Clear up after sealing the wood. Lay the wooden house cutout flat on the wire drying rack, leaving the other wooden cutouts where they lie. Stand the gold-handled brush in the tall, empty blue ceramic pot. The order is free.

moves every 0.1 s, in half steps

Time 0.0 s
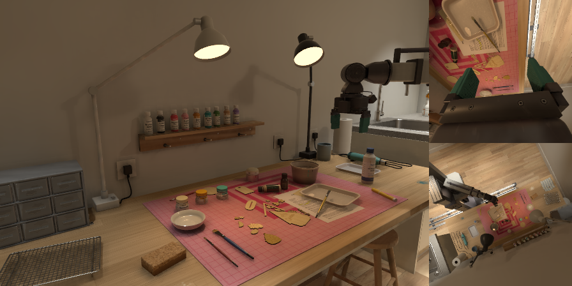C513 R616547490500600500554500416094e641498486

R500500500500500500460
R500500502498508500460
R499500504494522501460
R497500506488542502500
R496498510481560503460
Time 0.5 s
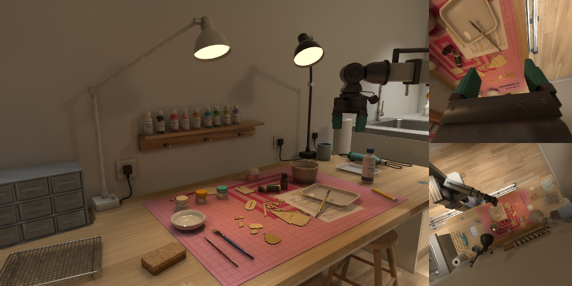C513 R616547491499600495538496407079e641498488

R496496512478570501467
R496496514478574501500
R494494511476574498500
R494492511474572496500
R494492513473572494500
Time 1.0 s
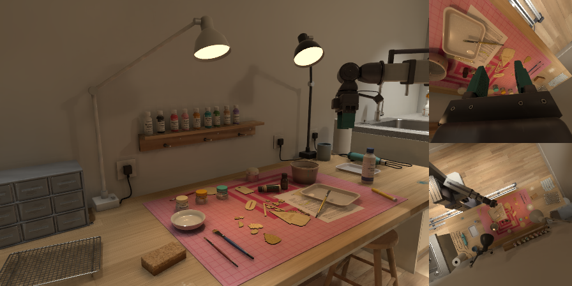C513 R615546494492597478478476405050e643498497

R496490515473572492500
R496488515473572492500
R494486515471572489500
R493486517470570487500
R493484519468570487500
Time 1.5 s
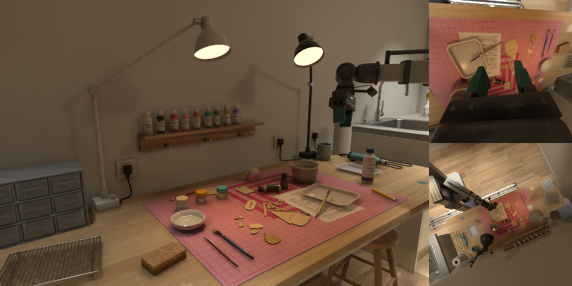C513 R613543498483591463427463442050e645498506

R493484519468568487500
R495482521466568485500
R495480521464566482500
R494480523462566482500
R494478523463564480500
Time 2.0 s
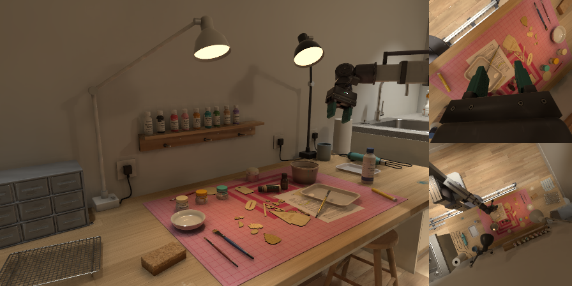C513 R612538503470582451406467502050e648498515

R494478523461564480500
R494476525459562477500
R496474528457560477500
R498476526461552480500
R499480520468540485500
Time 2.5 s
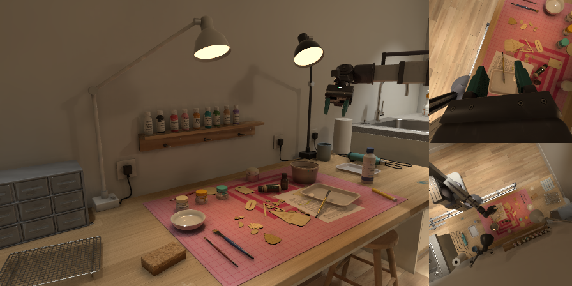C513 R611533509459571442416494553050e652498523

R498488512479526491500
hold
hold
R500500500500500500500
R500502500
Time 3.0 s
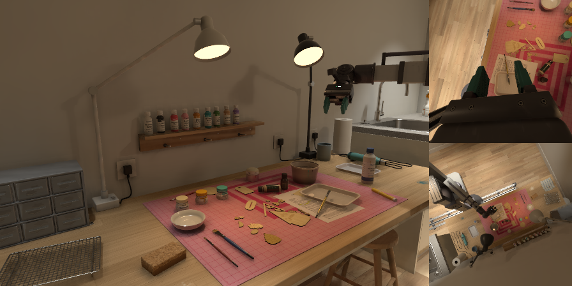C513 R611532510456568442420500560050e653498525

R500508500
R500516500e500516500
R500526500e500526500
R500534500e500534500
R500542500e500542500
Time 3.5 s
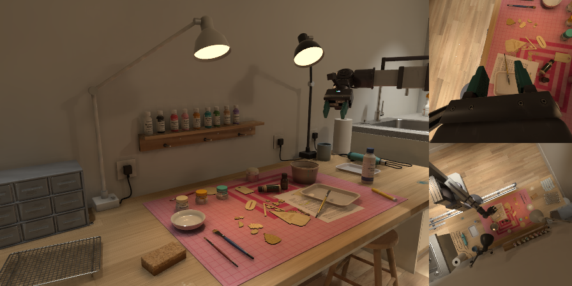C513 R611537510456568441420500560050e653503525

R500550500e500546500
R500558500e498550498
R500564500e497550495
R500562500e498550498
R500560500e498550498
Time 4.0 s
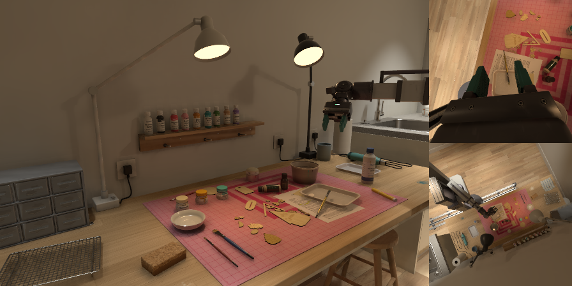C513 R611550510457570443420500560050e653515525

R500558500e500550500
R500560500e500550500
R500558500e500550500
R500558500e500550500
R500558500e500550500
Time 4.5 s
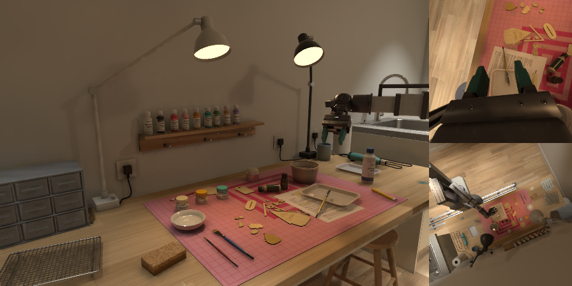C513 R611561510457570443420500560050e653527525

R500558500e500550500
R500558500e500550500
R500560500e500550500
R500560500e500550500
R500560500e500550500
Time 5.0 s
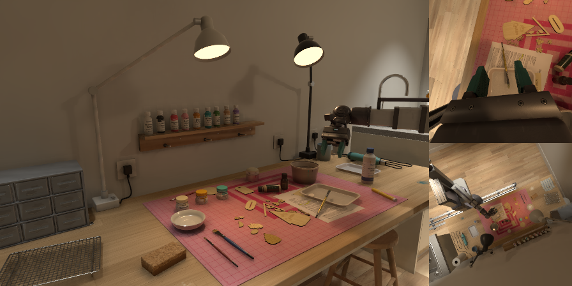C513 R611575510457570443420500560050e653540525

R500556500e500550500
R500560500e500550500
R500558500e500550500
R500558500e500550500
R500556500e500550500
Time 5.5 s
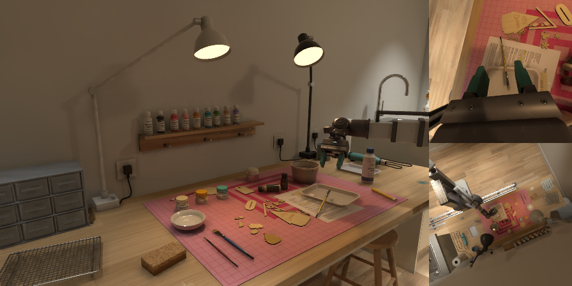C513 R611586510457570443420500560050e653552525

R500558500e500550500
R500558500e500550500
R500560500e500550500
R500558500e500550500
R500558500e500550500
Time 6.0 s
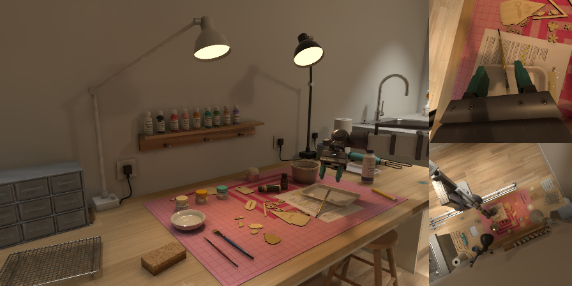C513 R611600510457570442420500560050e653565525

R500556500e500550500
R500556500e500550500
R500552500e502550502
R500544500e504548503
R500534500e502536502
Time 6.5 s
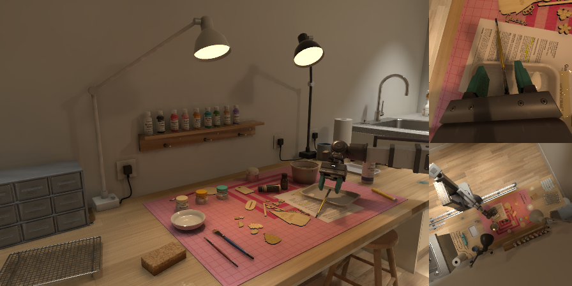C513 R611611510456568442420500560050e653577525

R500522500e502522502
hold
hold
R500500500
hold
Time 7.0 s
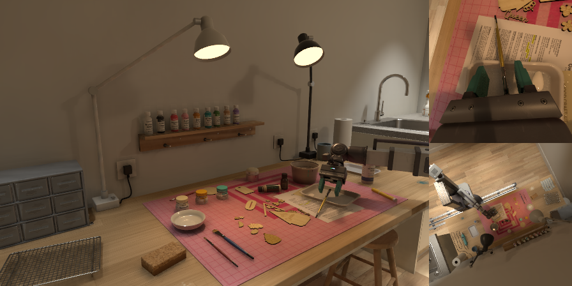C513 R611613510456568441420500560050e653580525

hold
R498508500505498497500
R496516499509496493500
R492524499516496488500
R492526499518496487500
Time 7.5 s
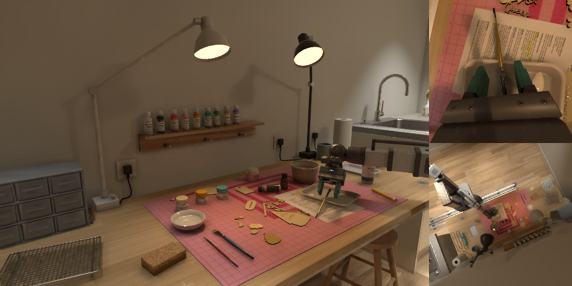C513 R610617510461574446419500558050e651580524

R494524499518498487500
R498518500516498490500
R500512500509500493500
hold
hold
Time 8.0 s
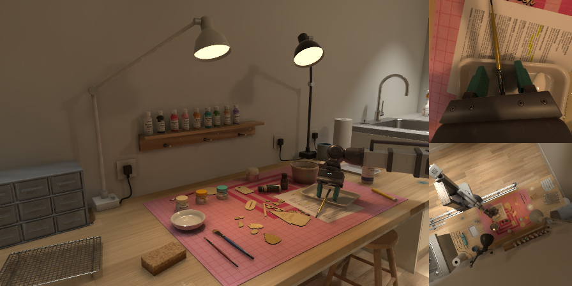C513 R609620510466581452418500558050e648580521

hold
R500500500500500500460
R500500500500500500460
R500500500500500500460
R500500500500500500460
R500500500500500500463
hold
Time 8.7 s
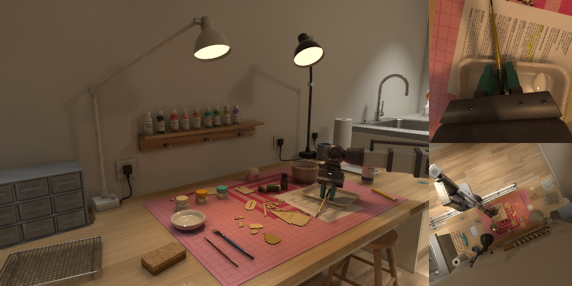C513 R609620510466581452418500558019e648580521

hold
hold
hold
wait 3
R500496500
R500490500
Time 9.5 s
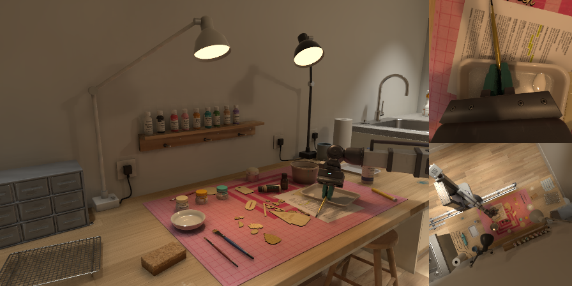C513 R609619510466581452418500558008e648580521

R500480500e500480500
R500470500e500470500
R500460500e500460500
R500450500e500454502
R500440500e501452504
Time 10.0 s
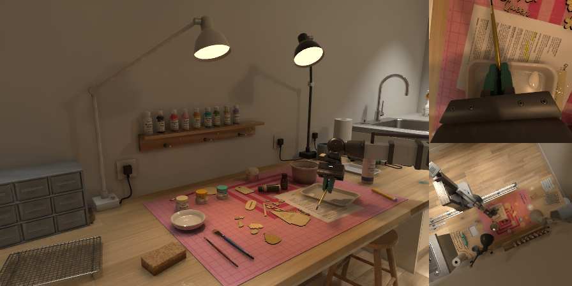C513 R609612510466581452418500558008e648573521

R500438500e503450505
R500438500e502450502
R500438500e502450502
R500440500e500450502
R500442500e500450500
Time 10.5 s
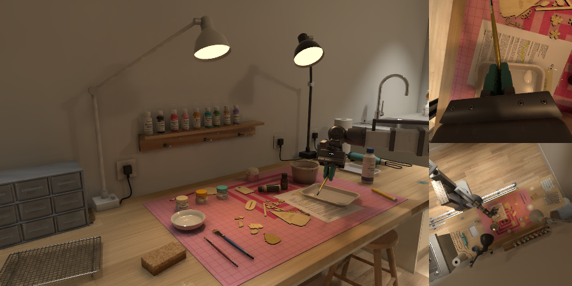C513 R609598510465580451418500558008e648560522

R500442500e500450500
R500442500e500450500
R500440500e500450502
R500440500e500450502
R500440500e500450502
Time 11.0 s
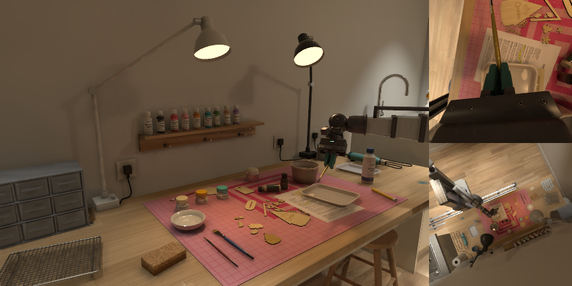C513 R609585510465580451418500558008e648548522

R500442500e500450500
R500440500e500450500
R500440500e500450502
R500440500e500450502
R500440500e500450502
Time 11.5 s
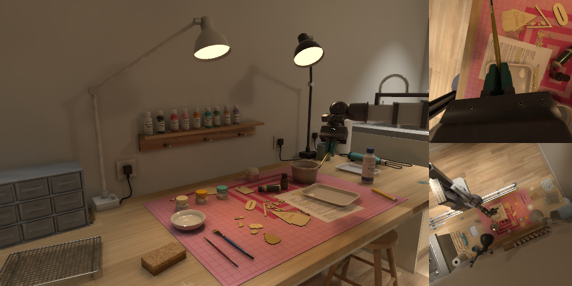C513 R609574510465580451418500558008e648535522

R500442500e500450500
R500442500e500450500
R500444500e498450500
R500452500e496450497
R500464500e496460497
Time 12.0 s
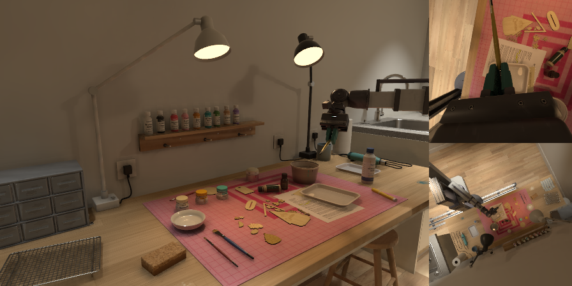C513 R609561510466581452418500558008e648523521

R500478500e498476498
hold
hold
hold
R502502527507498505500
R505506557517496511500
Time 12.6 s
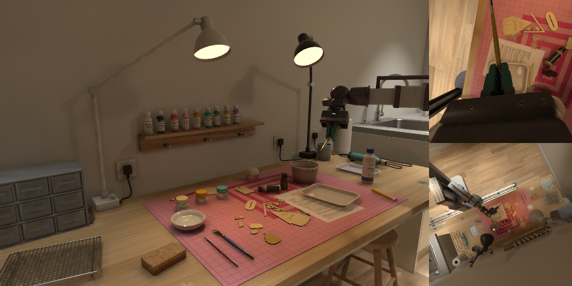C513 R609559511466581453418498557008e648520522

R513510597528492515500
R520512620536490516500
R523512637542490517500
R526512642544490515500
R530510642545488511500
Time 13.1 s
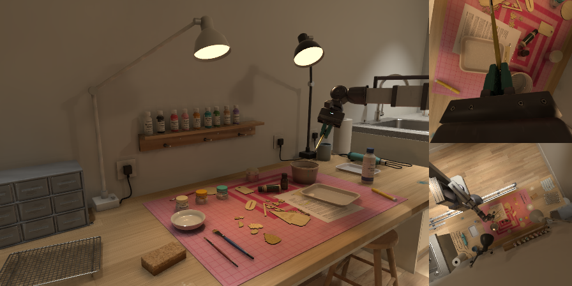C513 R613562539457586473416473547008e654520537

R535508641543488507500
R537506639544488505500
R541504638542488501500
R545504637543486499500
R548502635541486496500
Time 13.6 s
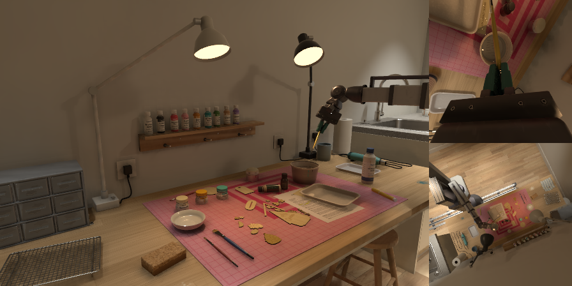C513 R622563572455589498413456525008e661519555

R552502634539486494500
R554498634540486492500
R558498633538486490500
R560496631538488488500
R562496631535488485500
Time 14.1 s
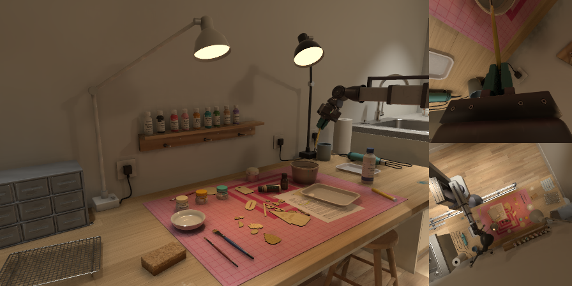C513 R634563604459589521409458500008e669520573

R560494631533488483500
R558494631531488483500
R560492631531488483500
R561494629529488482500
R561492629527488480500
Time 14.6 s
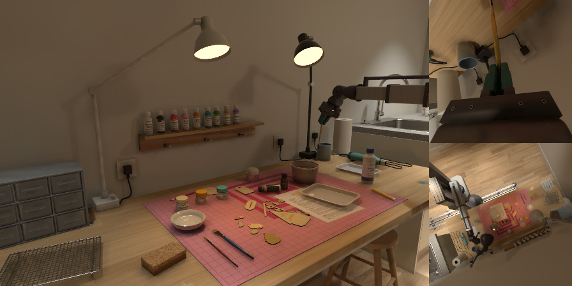C513 R648561635467586539406472481008e676519594

R560492631525488480500
R559490629523488479500
R559492629522490479500
R559492625522490479500
R548492605517492482500
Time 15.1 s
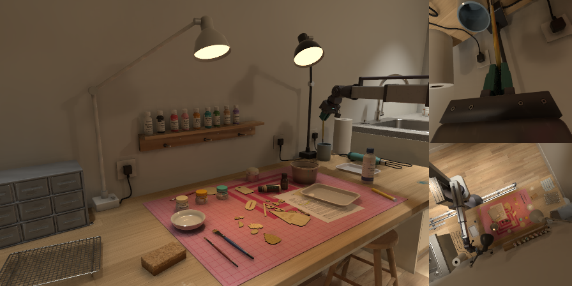C513 R662560666476582552405493469008e683519617

R536494579512494488500
R521494544507498493500
R509498518
hold
hold
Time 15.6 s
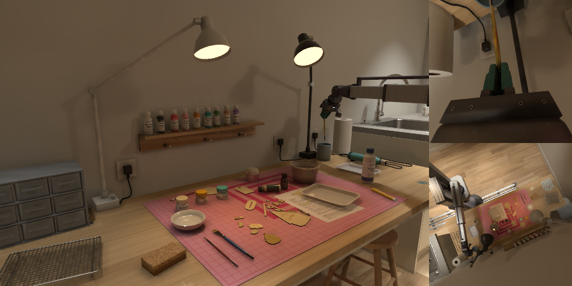C513 R667559676480580556406500466008e686519626

hold
R498508500e500510500
R498522500e500522500
R500540500e500538500
R500554500e500548502
R500564500e499552506
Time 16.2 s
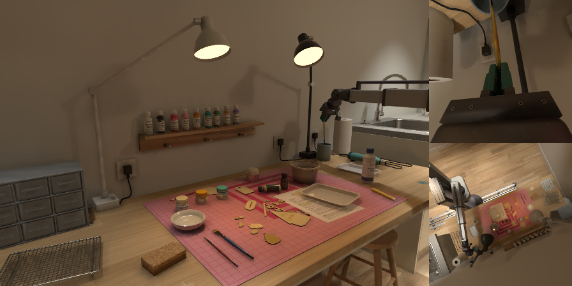C513 R667563676480580556406500466008e686526626

R500562500e497550506
R500560500e500550502
R500558500e500550500
R500558500e500550502
R500560500e500550502
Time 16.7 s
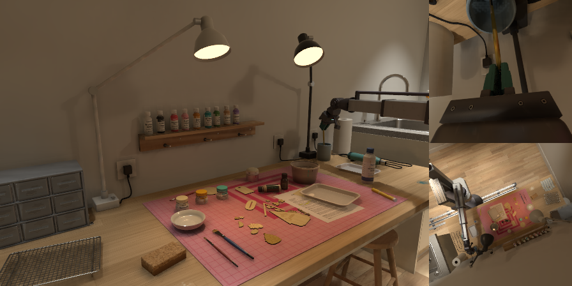C513 R667578676480581555406500466008e685538626

R500558500e500550500
R500550500e501550496
R500536500e501540494
hold
hold
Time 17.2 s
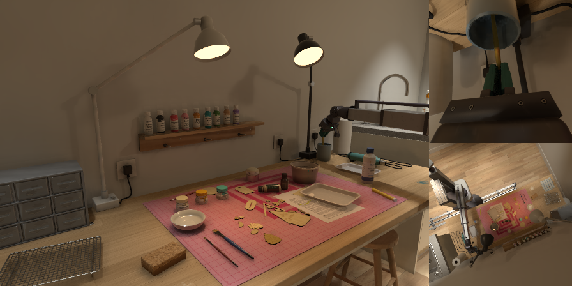C513 R667587676480580556406500466008e686548626

hold
hold
hold
R500500500500500500532
hold
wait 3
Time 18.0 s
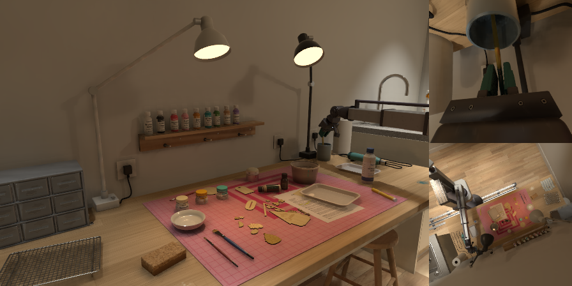C513 R667587676480580556406500466019e686548626

hold
hold
hold
hold
hold
R483500481501492496540
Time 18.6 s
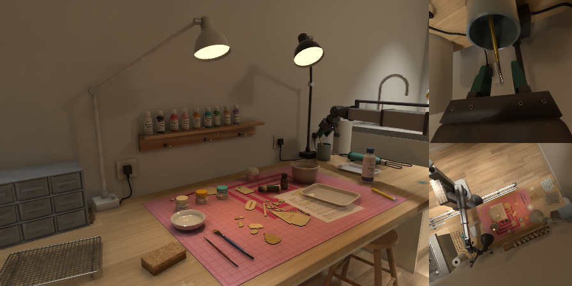C513 R667587676480580556406500466040e686548626

R464500458504484490540
R439500426507472483540
R423500407508464477540
R411502399508456473540
R404502400510454473540
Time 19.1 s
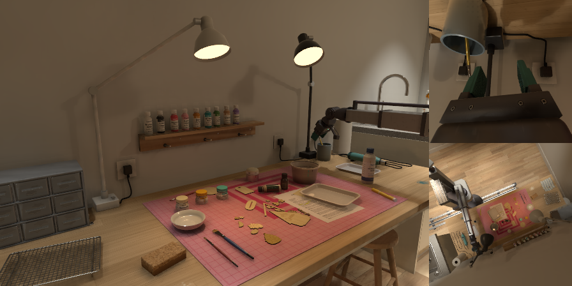C513 R653587659478581555417515446059e675548610

R402500402510452473535
R402500402510452473500
R402500400513450472500
R407500398513450472500
R409500395515450472500
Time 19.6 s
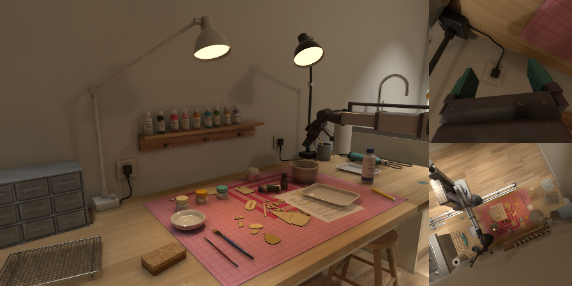C513 R628587632475580554456540420094e657548588

R412498393515450472500
R416500392515450472500
R418498390515448472500
R423498387517448472500
R425498385517446472500
